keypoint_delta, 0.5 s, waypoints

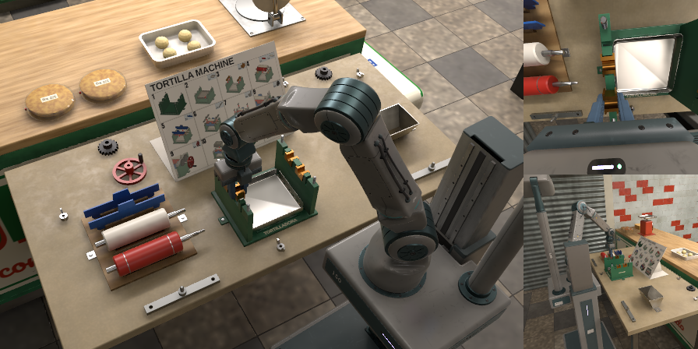R -17 1132 897, 0 100 -1, 87 0 49, 23. Base. Camera 2103, 3 76 65, 100 -4 0

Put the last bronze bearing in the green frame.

R500528501521500511481500488 B500500500
